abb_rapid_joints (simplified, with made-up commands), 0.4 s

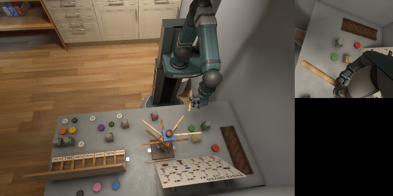R joints 2 5 109 64 -61, 444 -37 350, -28 -52 -81, 44 68 -58, 6, tips 16 35 125, 22 56 126, 5 56 125. Torso joints 696. Base. Camera 843 -357 1115, -50 9 -86, 12 99 3
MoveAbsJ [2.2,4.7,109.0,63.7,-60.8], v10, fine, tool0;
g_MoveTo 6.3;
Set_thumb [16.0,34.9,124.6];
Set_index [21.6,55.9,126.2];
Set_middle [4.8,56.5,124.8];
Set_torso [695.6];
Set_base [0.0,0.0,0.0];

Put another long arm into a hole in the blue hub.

MoveAbsJ [13.5,12.0,100.5,73.4,-83.3], v300, fine, tool0;
g_MoveTo 0.0;
Set_thumb [19.4,54.9,117.5];
Set_index [20.1,41.9,120.4];
Set_middle [4.7,51.9,122.6];
